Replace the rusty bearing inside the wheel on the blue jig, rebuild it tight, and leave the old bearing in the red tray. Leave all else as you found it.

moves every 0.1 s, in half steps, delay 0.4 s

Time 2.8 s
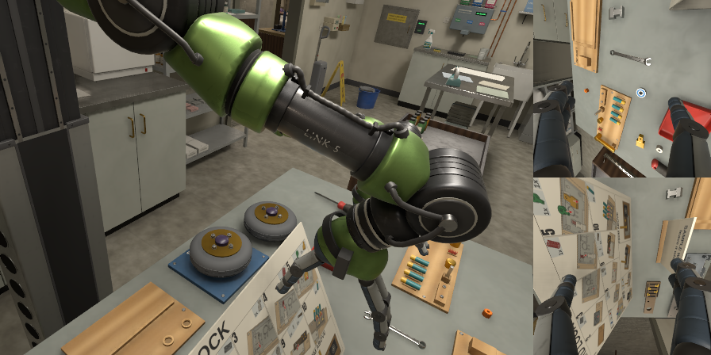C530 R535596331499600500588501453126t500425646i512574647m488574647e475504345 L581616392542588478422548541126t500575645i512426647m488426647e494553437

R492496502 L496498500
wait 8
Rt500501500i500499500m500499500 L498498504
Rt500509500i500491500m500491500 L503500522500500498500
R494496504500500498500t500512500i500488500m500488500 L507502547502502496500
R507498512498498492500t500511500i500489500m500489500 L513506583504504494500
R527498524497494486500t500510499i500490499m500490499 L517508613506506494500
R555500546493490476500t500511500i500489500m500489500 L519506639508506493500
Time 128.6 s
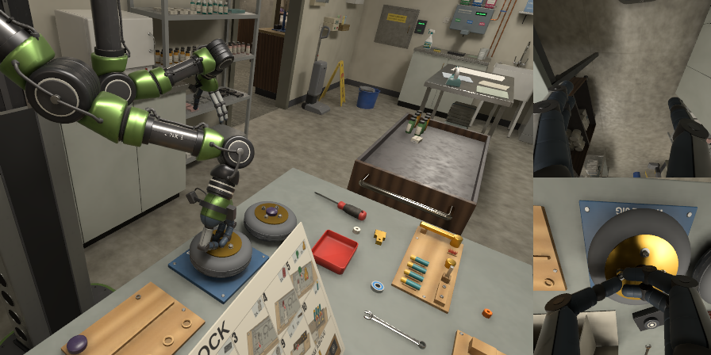C530 R488640407503600501536498593000t500491628i512510631m488506629e412555407 L461612556509599510421501561126t500575645i512426647m488426647e401577492

R492498502500372498500i500495498
R490498501500372498500
R492496500500384498500
R494496500500406496500
R496494500502432496500
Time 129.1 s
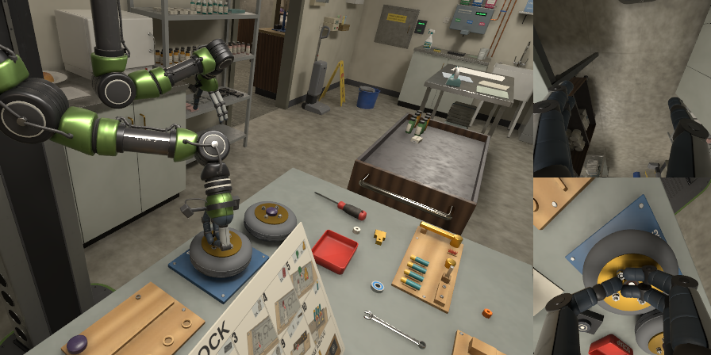C530 R488640408499600501447499585000t500492628i512510631m488504629e396566405 L461612556509599510421501561126t500575645i512426647m488426647e401577492

R496492500502452498500
R496488500502470498500
R496484500500484500500
R496480498500494500500
R496476500500498500500
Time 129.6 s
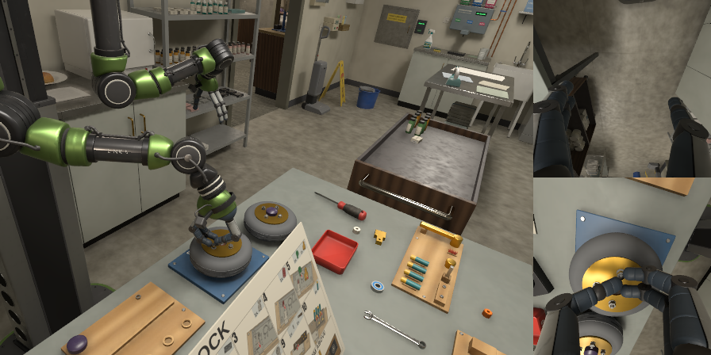C530 R486640408499600499402499522000t500492628i512510631m488504629e385571401 L461612556509599510421501561126t500575645i512426647m488426647e401577492

R492474502
R486476507
R485480509
Ri500494496
hold
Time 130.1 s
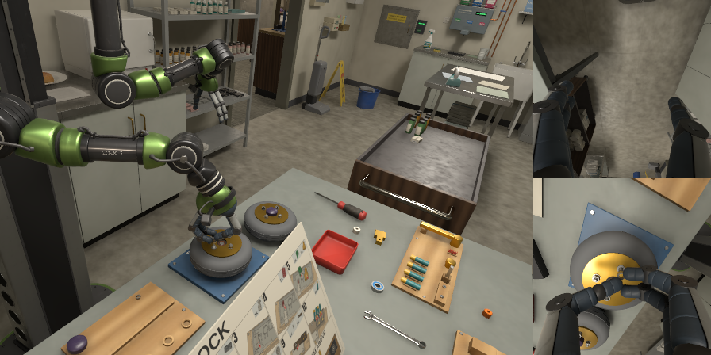C530 R486637409500600500400500508000t500492628i512510632m488504629e383572400 L461612556509599510421501561126t500575645i512426647m488426647e401577492

R496498500
hold
hold
B503502500
B512509500
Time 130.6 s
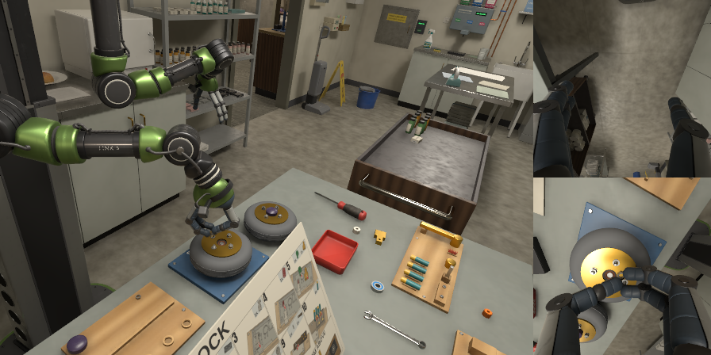C530 R484633410500600500400500508000t500492628i512510631m488504629e381573400 L461612556509599510421501561126t500575645i512426647m488426647e401577492

B523516500
B528520500
B524516500
hold
hold
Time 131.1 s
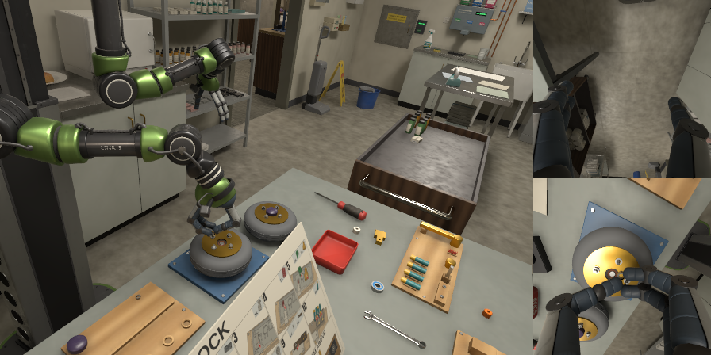C530 R487633410500600500400500508000t500492628i512510631m488504629e383573400 L463611557510599510421502561126t500575645i512426647m488426647e403577492

hold
hold
hold
hold
hold
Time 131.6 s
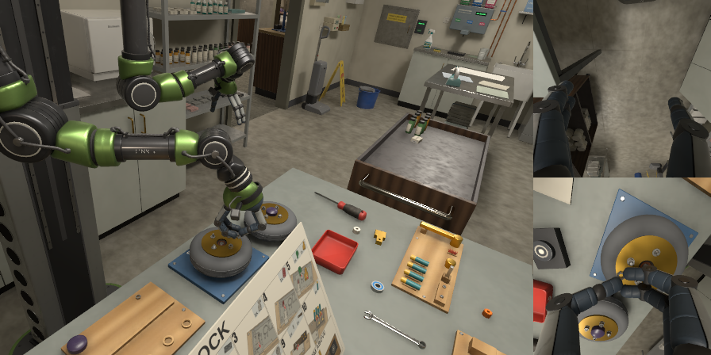C530 R499634412499600500400499508000t500492628i512510631m488504629e394573401 L476613558508599510421501561126t500575645i512426647m488426647e414577493

hold
hold
hold
hold
hold
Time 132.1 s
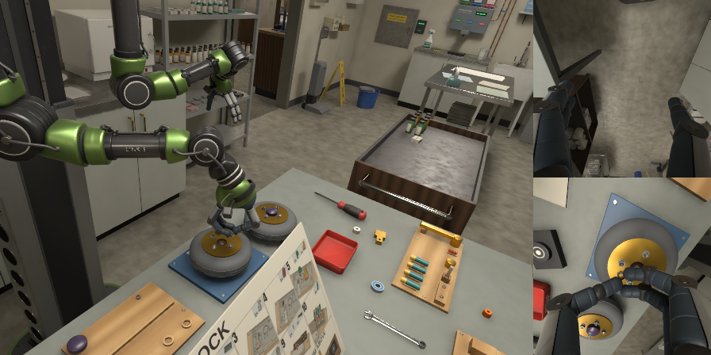C530 R497633411499600500400499508000t500492628i512510631m488504629e394573401 L474612558509599510421501561126t500575645i512426647m488426647e414577493

R496500498500502500500
R487500491500510500500
R467500480500520500500
R438500464500536500500
R413500451500546500500
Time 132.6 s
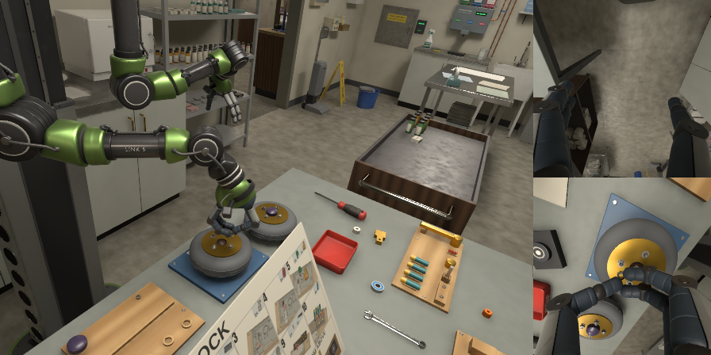C530 R496633411500600500400500508000t500492628i512510631m488504629e394573401 L473612558510599510421501561126t500575645i512426647m488426647e414577493

R390500439500554500500
R378500430500558500500
R374500428500558500500
R376506428498558500500
R386528433498558500500
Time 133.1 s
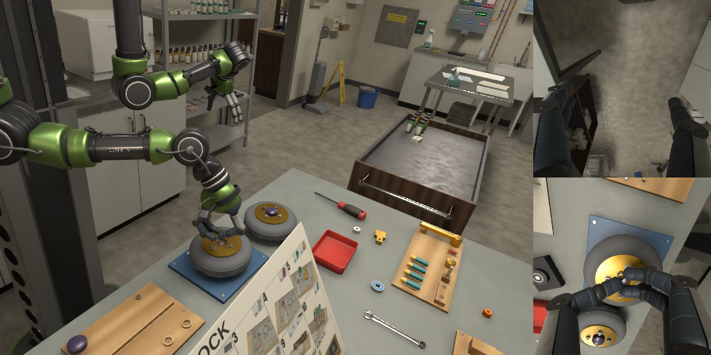C530 R487633405500600500404500529000t500492628i512510631m488504629e386575400 L474612558509599510421501561126t500575645i512426647m488426647e414577493

R399556444498558500500
R432584462500558502500
R463598480500556502500
R488588493500548500500
R498570500498538500500
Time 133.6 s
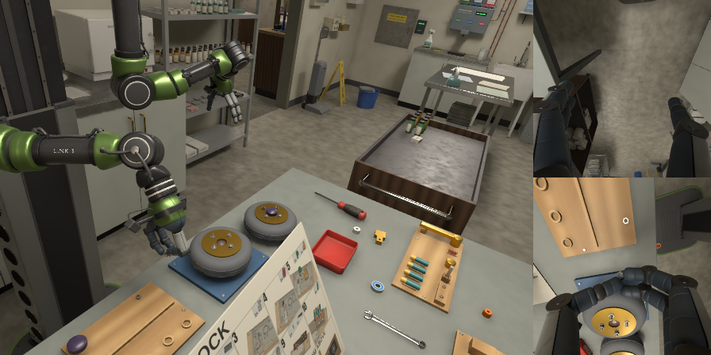C530 R461636390500600500425500567000t500492628i512510631m488504629e363578397 L474612558509599510421501561126t500575645i512426647m488426647e414577494

R500546500
R498532500500510500500
R496520500
R498514500
Rt500503499
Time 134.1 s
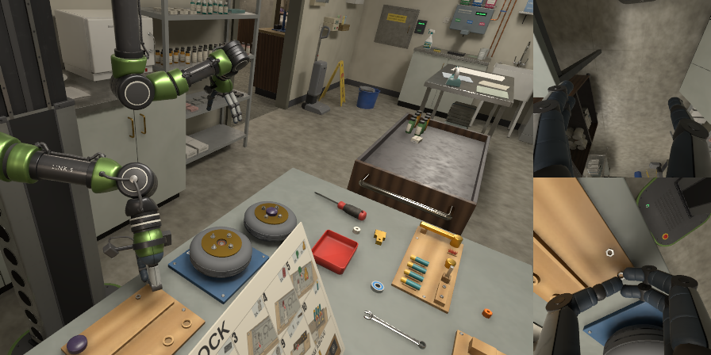C530 R455654387500600500454500589000t500492628i512510631m488504629e362577397 L474612558509599510421501561126t500575645i512426647m488426647e414577493

hold
R498500500
hold
hold
hold
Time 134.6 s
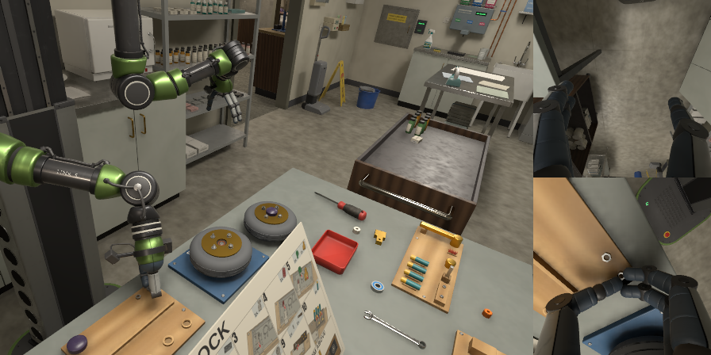C530 R455658387500600500456500590000t500492629i512510631m488504629e364578397 L474612558509599510421501561126t500575645i512426647m488426647e414577493

hold
hold
R498502502
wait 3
Ri500495497
Rt500501499i500498499
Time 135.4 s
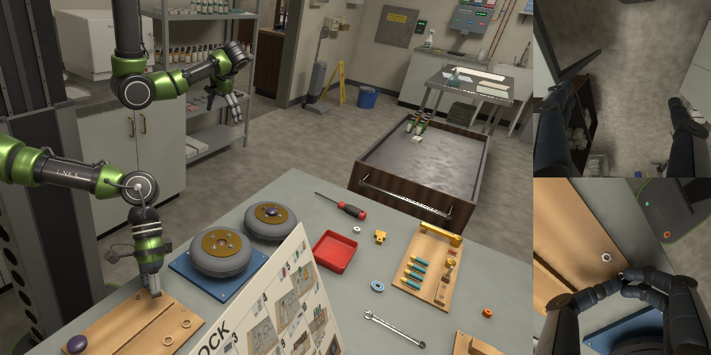C530 R455658387500600500456500590000t500492629i512510631m488504629e364578397 L474612558509599510421501561126t500575645i512426647m488426647e414577493

Rt500499500i500501500m500501500
Rt500497500i500502500m500502500
Rt500496500i500504500m500504500
Rt500495500i500505500m500505500
Rt500492501i500507500m500511501
R498498498t500493501m500510502
hold
Rt500496501
